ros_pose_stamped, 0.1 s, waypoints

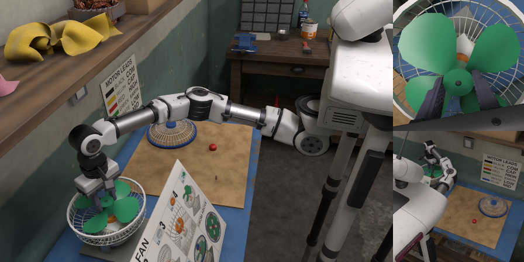R 760 362 176, -1 0 -100, 28 96 0, 40. Base. Camera 284 803 850, 31 -74 -59, -93 -36 -3
pose: {position: {x: 0.7597, y: 0.3623, z: 0.1755}, orientation: {x: -0.144, y: -0.990, z: 0.001, w: 0.006}}
gripper: {position: 0.0399}
base: {forward: 0.0000, left: 0.0000, turn_left: 0.000}

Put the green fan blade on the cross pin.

pose: {position: {x: 0.7597, y: 0.3623, z: 0.1615}, orientation: {x: -0.144, y: -0.990, z: 0.000, w: 0.005}}
gripper: {position: 0.0008}
base: {forward: 0.0005, left: 0.0005, turn_left: 0.000}
